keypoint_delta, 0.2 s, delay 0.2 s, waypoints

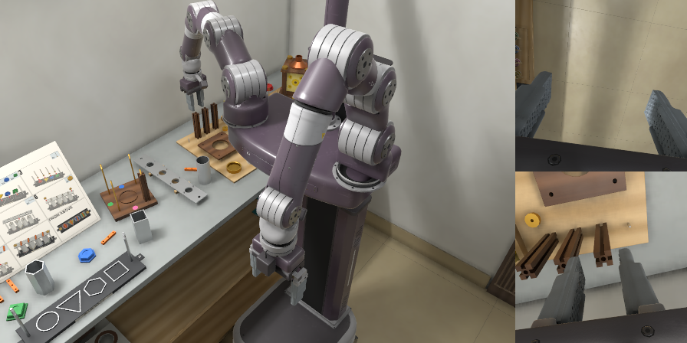R -252 937 1505, 0 100 -1, -72 -1 -70, 36. L 33 775 552, 0 100 0, 74 0 -67, 94. Base. Camera 1108, -1 65 76, 100 1 0

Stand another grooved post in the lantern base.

R493542505502500502502500502 L499500500 B500500500
